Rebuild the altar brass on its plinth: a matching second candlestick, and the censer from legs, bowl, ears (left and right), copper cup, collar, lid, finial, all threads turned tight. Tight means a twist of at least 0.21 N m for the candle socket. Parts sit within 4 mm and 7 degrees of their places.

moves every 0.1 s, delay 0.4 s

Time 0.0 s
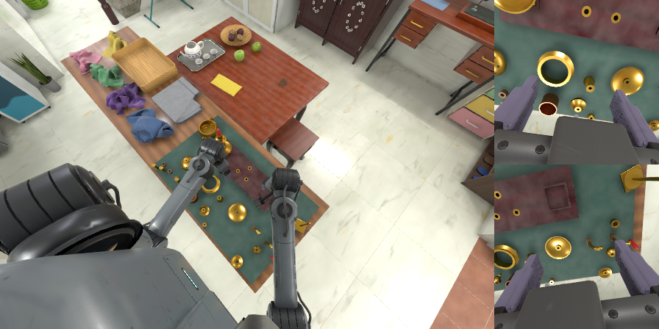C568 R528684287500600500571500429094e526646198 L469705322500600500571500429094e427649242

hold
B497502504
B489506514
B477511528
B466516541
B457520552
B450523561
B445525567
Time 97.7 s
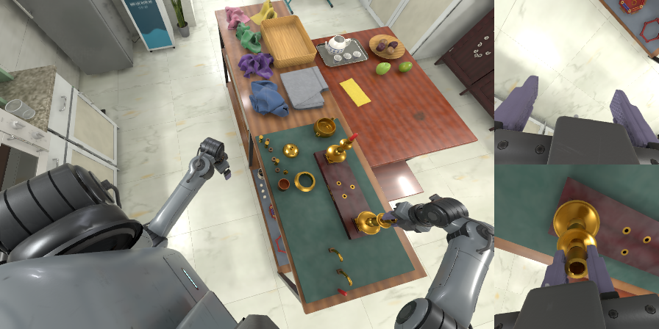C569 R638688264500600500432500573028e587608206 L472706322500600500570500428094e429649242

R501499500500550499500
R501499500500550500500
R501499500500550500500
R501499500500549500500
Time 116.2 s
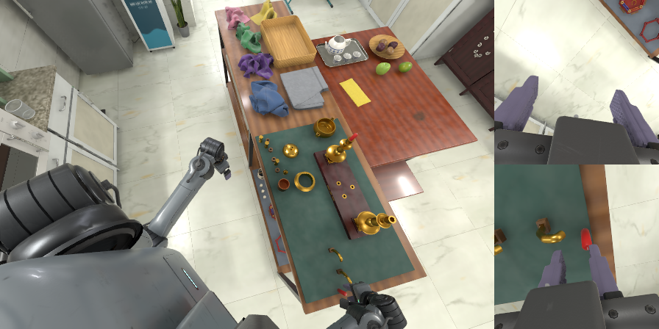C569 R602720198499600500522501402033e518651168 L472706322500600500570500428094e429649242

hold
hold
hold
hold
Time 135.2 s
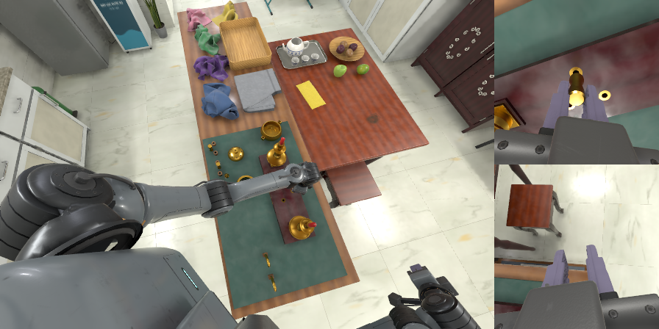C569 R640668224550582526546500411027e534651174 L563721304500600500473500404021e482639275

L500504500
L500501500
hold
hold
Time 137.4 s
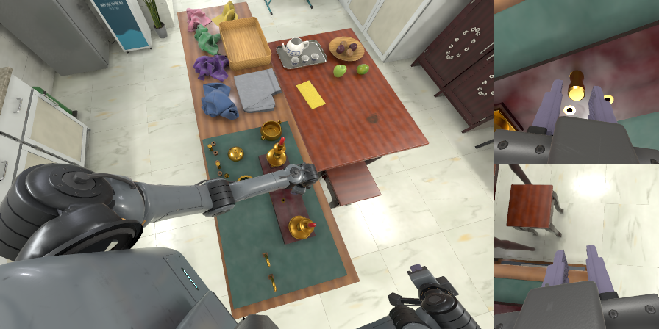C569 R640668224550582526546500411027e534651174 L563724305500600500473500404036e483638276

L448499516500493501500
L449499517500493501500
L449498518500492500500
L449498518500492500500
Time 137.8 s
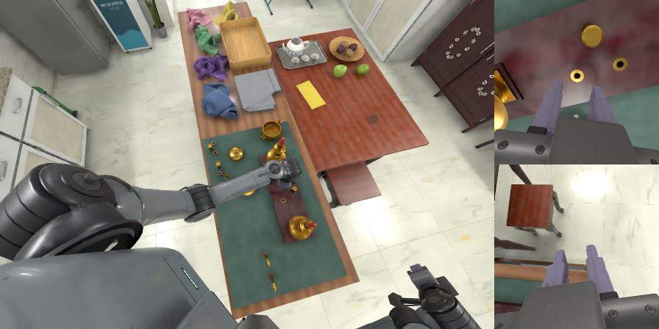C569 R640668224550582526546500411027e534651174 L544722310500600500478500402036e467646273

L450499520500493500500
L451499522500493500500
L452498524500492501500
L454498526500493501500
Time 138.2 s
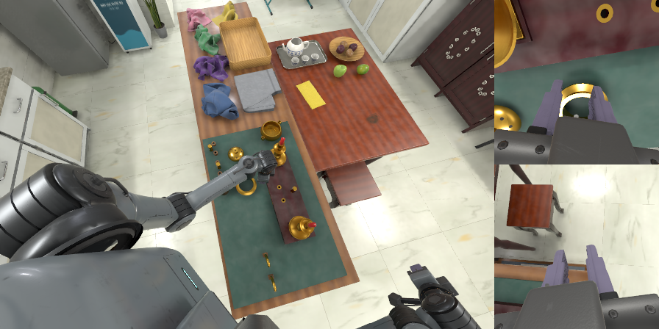C569 R640668224550582526546500411027e534651174 L521721318500600500490500401036e451650267

L456498530500493500500
L457499532500492500500
L458498534500492501500
L459498534500493501500
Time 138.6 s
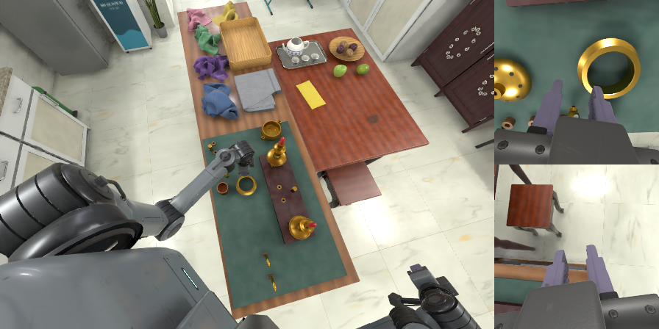C569 R640668224550582526546500411027e534651174 L500721328500600500501500400036e442651261

L460498535500493500500
L459498535500493500500
L460498534501493500500
L466498529501495500500
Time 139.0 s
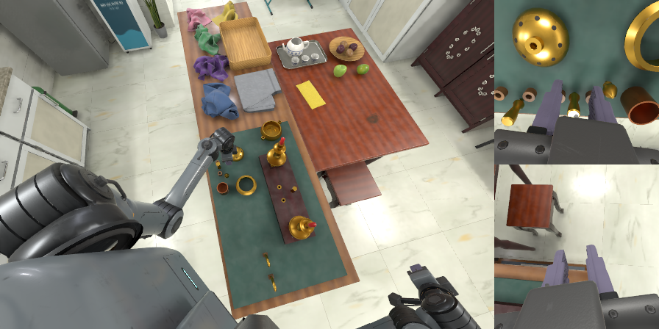C569 R640668224550582526546500411027e534651174 L480720342500600500513500401036e442651262

L474498523
L483499515500499501500
L490500508
L496500502
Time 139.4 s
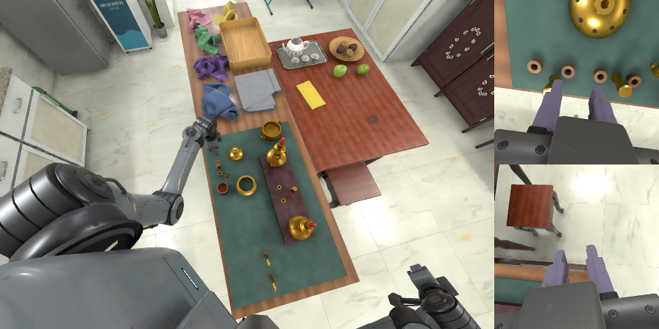C569 R640668224550582526546500411027e534651174 L463719357501600500523500403036e442651270

hold
hold
hold
L500506501
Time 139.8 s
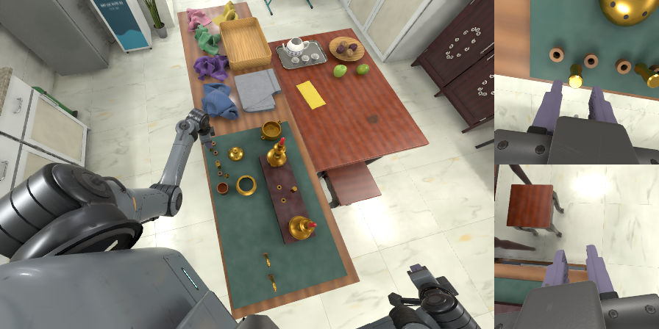C569 R640668224550582526546500411027e534651174 L456719363500600500524500403036e440649276

L500513501e500500501
L500518500
L501522499
L499517500
L500510501500500500464
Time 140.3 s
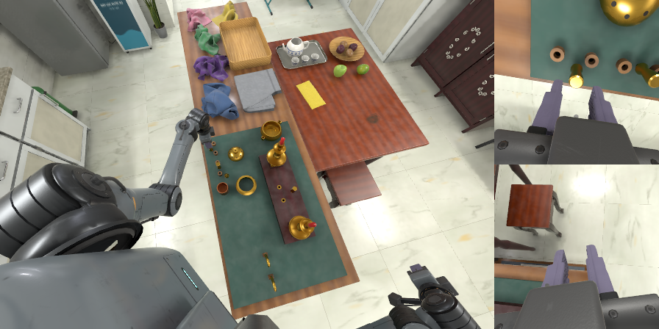C569 R640668224550582526546500411027e534651174 L456720363500600500524500403036e440649277

L500505501
L500502500
hold
hold
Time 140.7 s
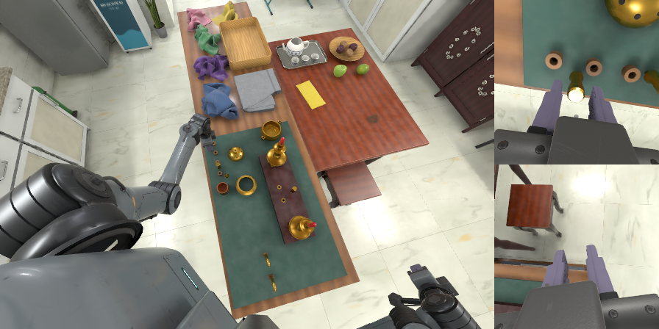C569 R640668224550582526546500411027e534651174 L456728363500600500524500403036e439649278

hold
hold
hold
L500494500
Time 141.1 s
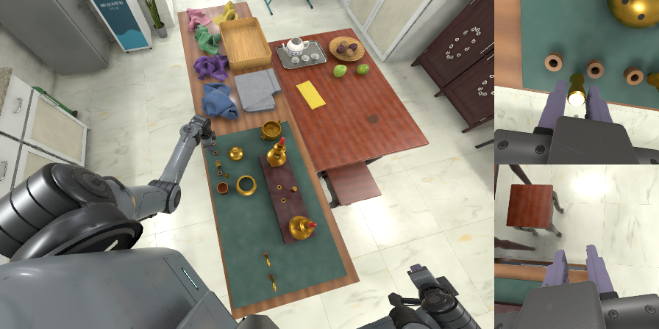C569 R640668224550582526546500411027e534651174 L456729363500600500524500403021e439649279

L502488498
L512485492
L523485483500501500500
L533488475500502500500
L539490471500503500500
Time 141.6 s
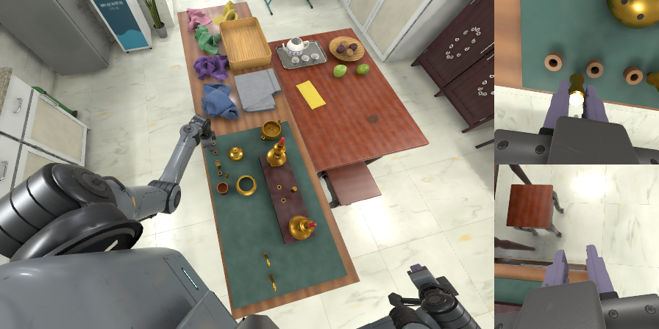C569 R640668224550582526546500411027e534651174 L456728363500600500524500403021e439649279

L541491470500503500500
L542492469500503499500
L542493469499504499500
L541493470500504500500
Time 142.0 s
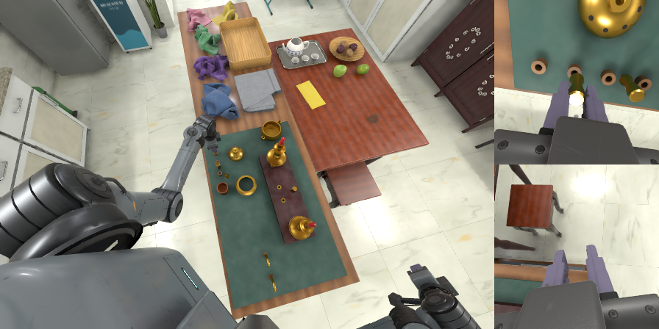C569 R640668224550582526546500411027e534651174 L465722356500600500523500403021e441650271

L541494470500504500500
L541495468499504500500
L542496469499504500500
L542497470500504500500
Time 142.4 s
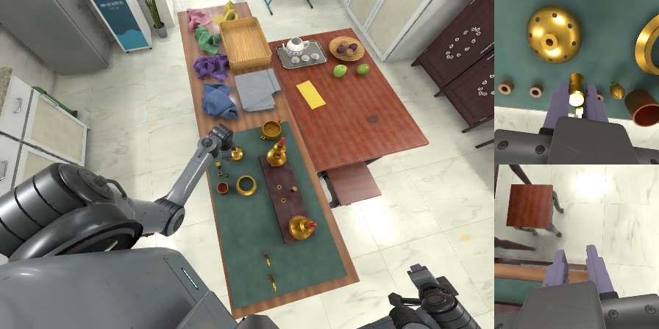C569 R640668223550582526546500411027e534651174 L484719343500600500518500402021e443651263

L542498470500503500500
L542499469500503499500
L542500469500504499500
L541501468500504500500
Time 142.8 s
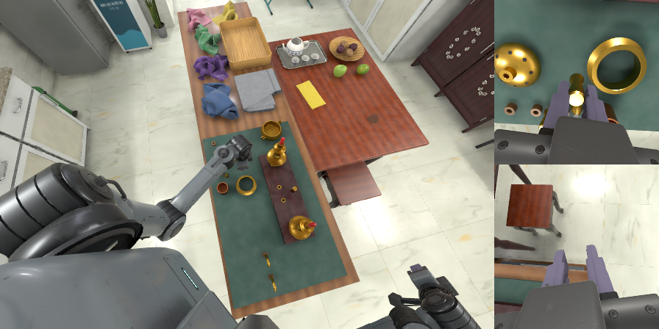C569 R640668224551582526546500411027e534651174 L502716329499600500512500401021e444651261

L542501469500504500500
L542502469499504500500
L542503470499503500500
L540503471500503499500
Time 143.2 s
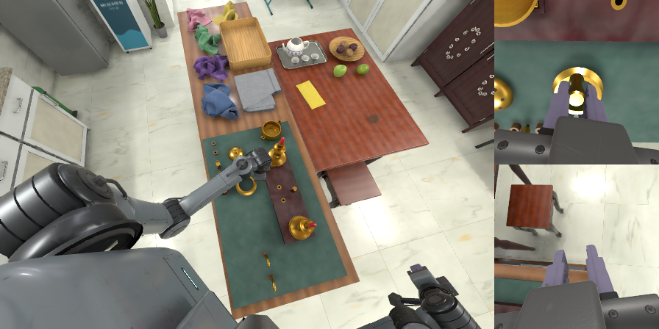C569 R640668224551582526546500411027e534651174 L521716315500600500506500400021e448651263

L533504475
L525505481500501500500
L515505489
L507505496
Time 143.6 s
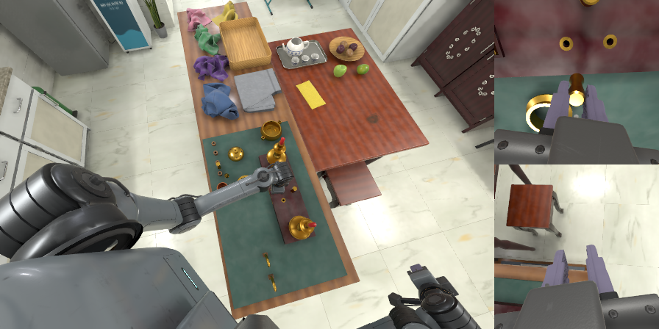C569 R640668224551582526546500411027e534651174 L539717301499600500501500400021e458650265

L501504499
hold
hold
L500504500
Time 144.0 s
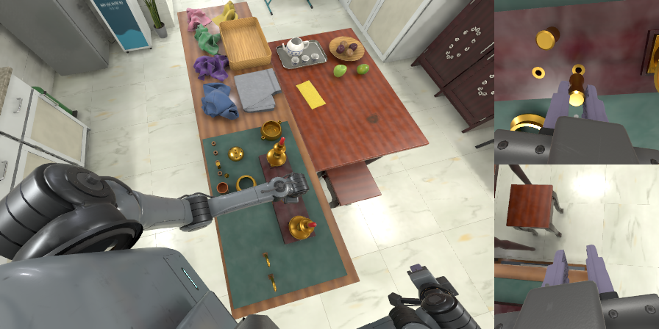C569 R640668224551582526546500411027e534651174 L551719293499600500499500400021e466647266

L500508500
L500509500
L500507500
L500504500
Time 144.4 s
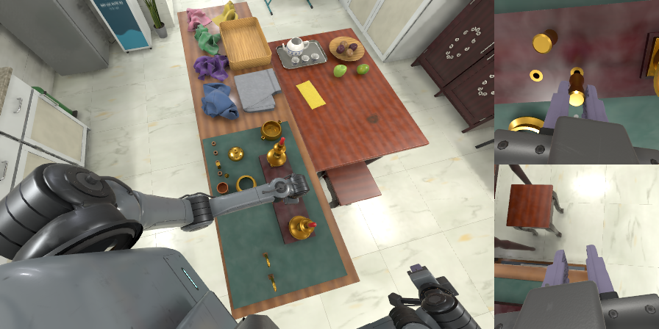C569 R640668224550582526546500411027e534651174 L551721292500600500499500400021e467647266

hold
hold
hold
L500502500
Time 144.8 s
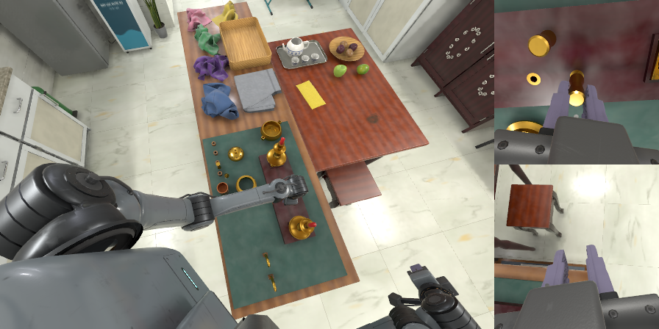C569 R640668224550582526546500411027e534651174 L551724292499600500499500400021e467647266

L500504500
L500505500
L500505500500500500511
hold
hold
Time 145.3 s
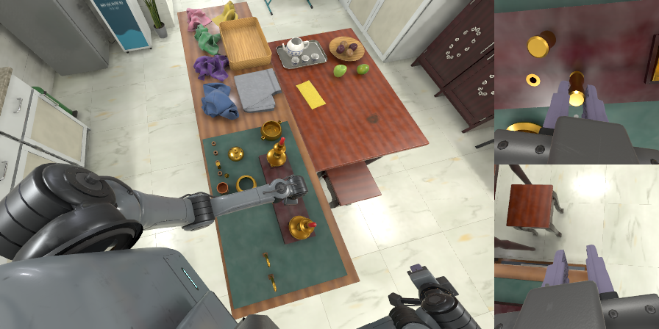C569 R640668224550582526546500411027e534651174 L551725292500600500499500400021e468647266

hold
hold
hold
hold
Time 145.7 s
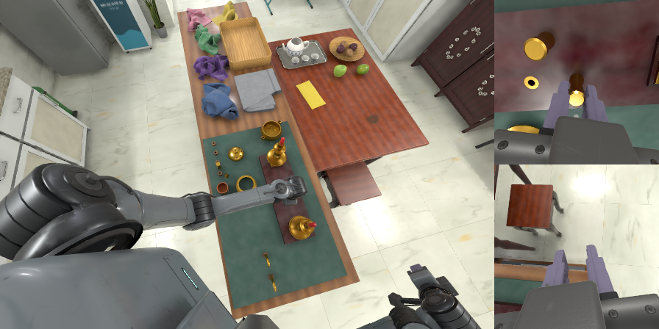C569 R640668224550582526546500411027e534651174 L551727292499600500499500400021e468647267

hold
hold
hold
L500495500500500500504
L497490500
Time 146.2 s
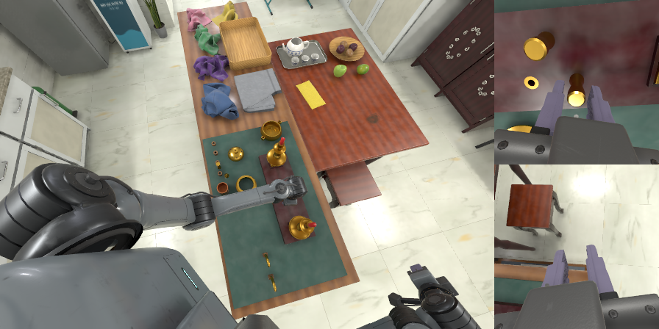C569 R640668224550582526546500411027e534651174 L551727292500600500499500400032e468647267

L486490499500499500500
L474494498500498500500
L461497498500494500500
L453498501500490500500
L450498509500487500500
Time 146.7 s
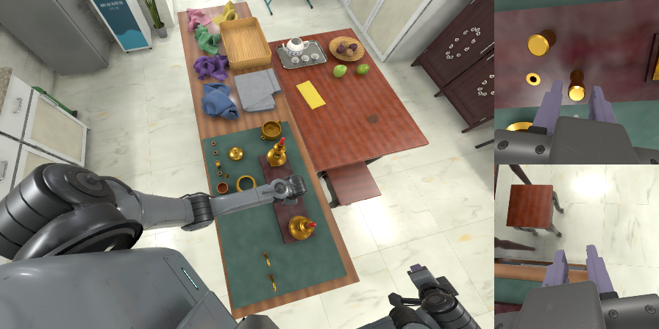C569 R640668224550582526546500411027e534651174 L550724292500600500499500400036e467647266

L451498517500486500500
L454498524500486500500
L455498529500486500500
L457498531500486500500
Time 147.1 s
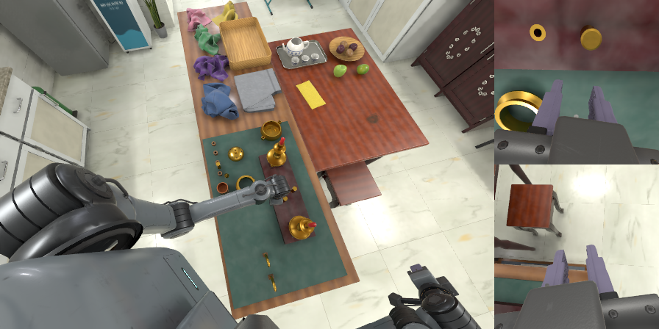C569 R640668224550582526546500411027e534651174 L532722293500600500510500401036e451651261

L458498532500486501500
L458498533500486501500
L458498533500486500500
L458498532500486500500
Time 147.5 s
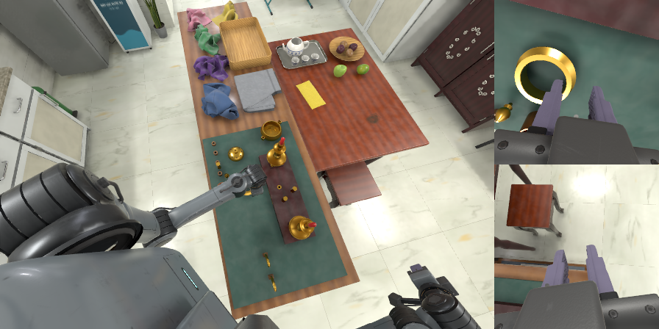C569 R640668224550582526546500411027e534651174 L511721304501600500532500405036e438651255

L459497533501486500500
L460497532501486501500
L462498530500488501500
L468498526500492500500
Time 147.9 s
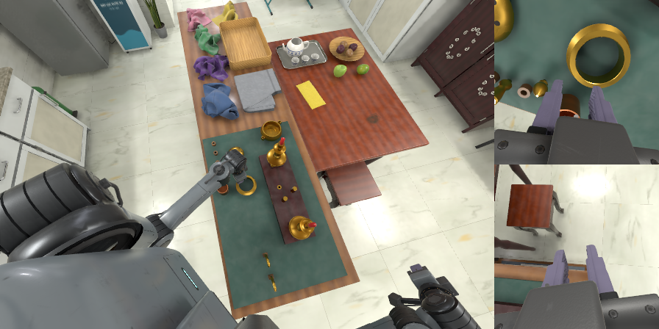C569 R640668224550582526546500411027e534651174 L492720318501600499551499414036e435651250

L474499520500495500500
L483499513
L490499507501499501500
L496500503
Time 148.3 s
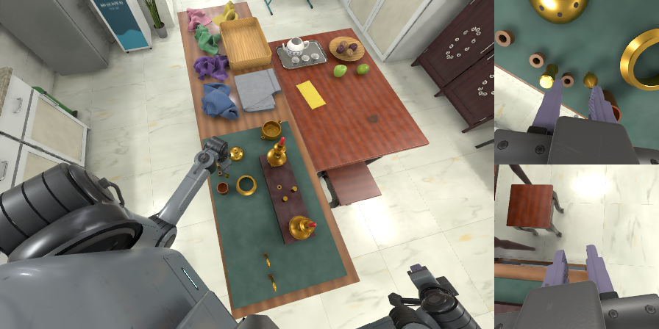C569 R640668224550582526546500411027e534651174 L475719332500600500567500426036e438651250

L499500501500500500500
hold
hold
L500506500
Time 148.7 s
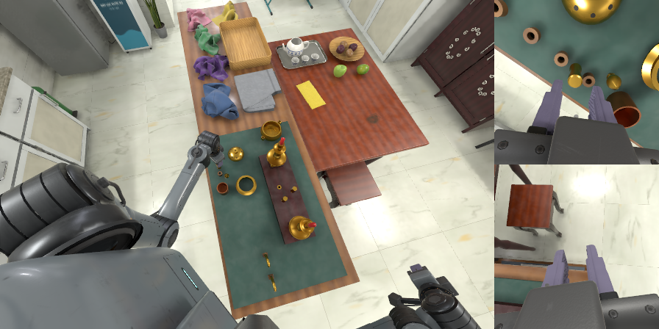C569 R640668224550582526546500411027e534651174 L468719337500600500570500428036e440651252

L499513501
L500519501
L500521500
L500517500
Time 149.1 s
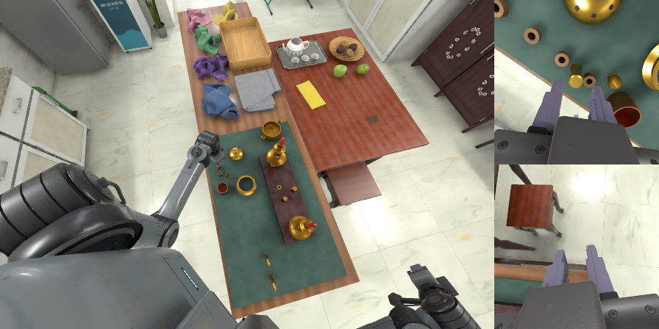C569 R640668224550582526546500411027e534651174 L468719337500600500569500428036e440651252

L500510500500500500464
L500505500
L500502500
L500501500
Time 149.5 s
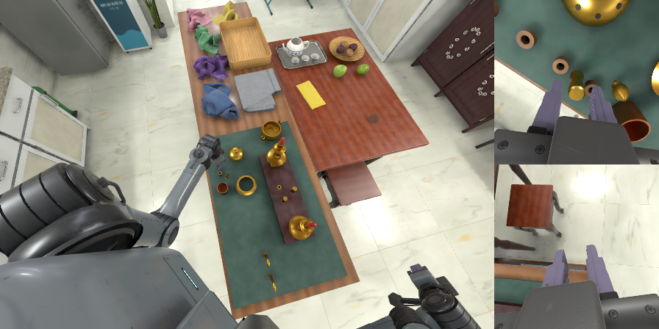C569 R640668224550582526546500411027e534651174 L468727337500600500569500428036e440651254

hold
hold
hold
hold
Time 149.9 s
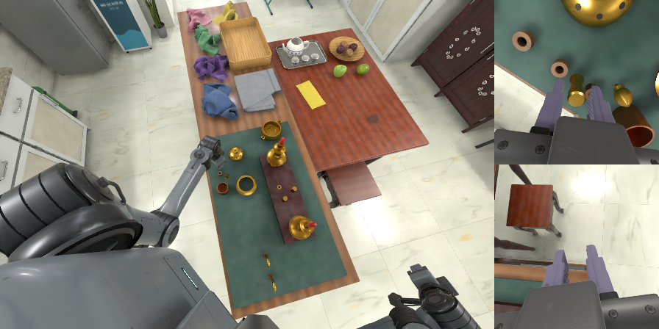C569 R640668224550582526546500411027e534651174 L468729337500600500569500428025e440651255

L500494500
L503488499
L514484495
L527483490500502500500
L539485487500506500500
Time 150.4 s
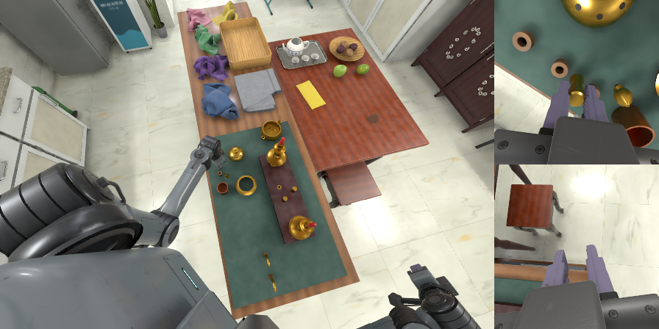C569 R640668224550582526546500411027e534651174 L468729337500600500569500428021e440651255

L545487485500509500500
L548488483500510500500
L549489482500511500500
L549491483500511500500
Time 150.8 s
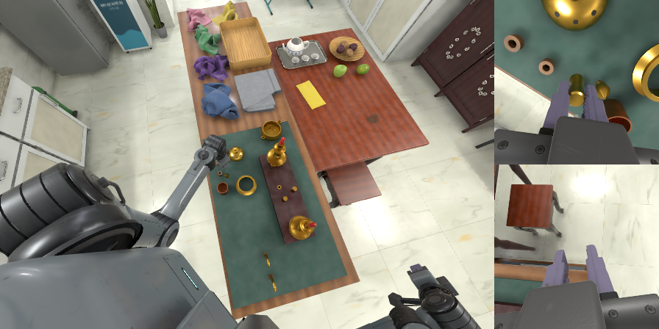C569 R640668224550582526546500411027e534651174 L477722334500600500568500426021e439651253

L548493483500510499500
L549496483499511499500
L550498482499511500500
L550500482500511500500
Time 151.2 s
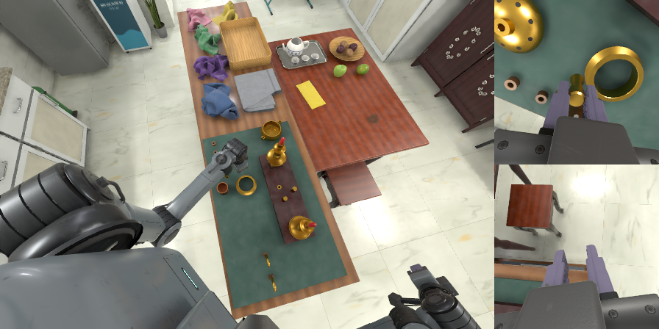C569 R640668224550582526546500411027e534651174 L498718327499600500555501416021e440652257

L549501483500511499500
L548503483500510499500
L546503483500509500500
L538504486500507500500
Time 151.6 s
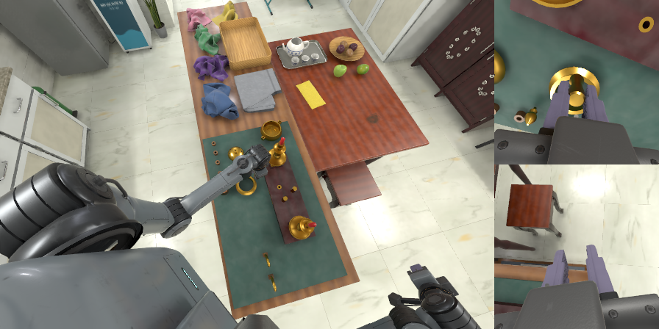C569 R640668224551582526546500411027e534651174 L520716319499600500540500409021e448651263

L530505490
L517507494
L507506497
hold
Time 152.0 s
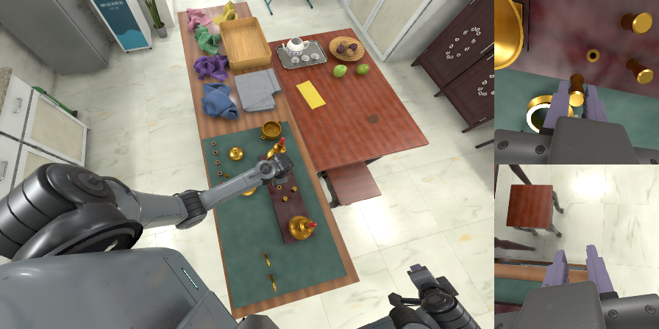C569 R640668224551582526546500411027e534651174 L540718311499600500526500404021e460649268

L500500501500501500500
hold
hold
L500500500
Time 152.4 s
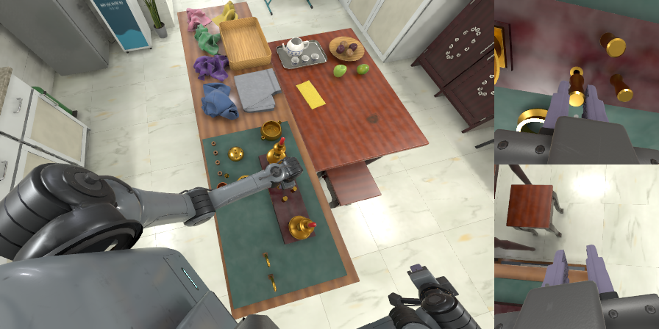C569 R640668224550582526546500411027e534651174 L547721309500600500525500403021e467647270

hold
L500500500
L500504500
L500508500
L500509500500500499500
L500507500
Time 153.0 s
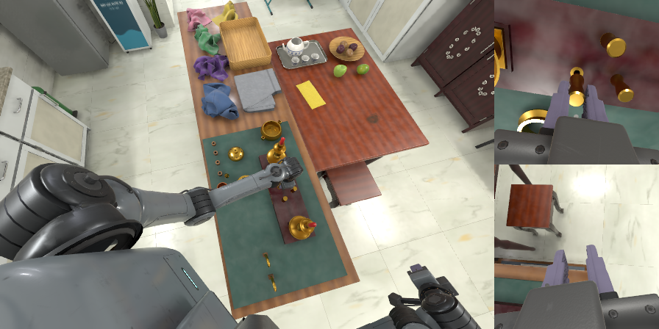C569 R640668224550582526546500411027e534651174 L547721309500600500524500403021e467646270

hold
L500501500
L500500500
hold
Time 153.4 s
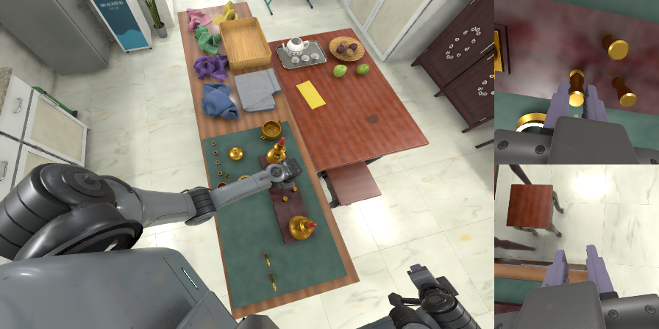C569 R640668224550582526546500411027e534651174 L547723309500600500524500403021e468646271

L500500500
L500502500
L500504500
L500505500
L500505500500500500511
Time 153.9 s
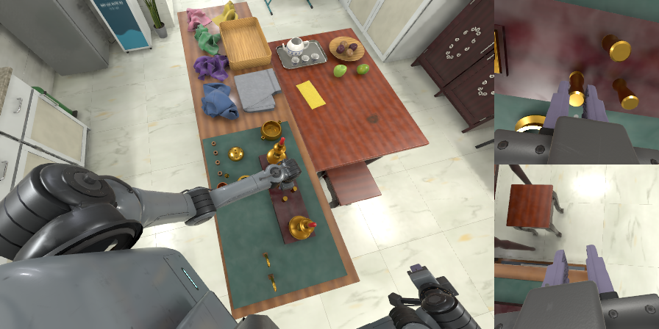C569 R640668224550582526546500411027e534651174 L547725309500600500524500403021e468646271

hold
hold
hold
hold
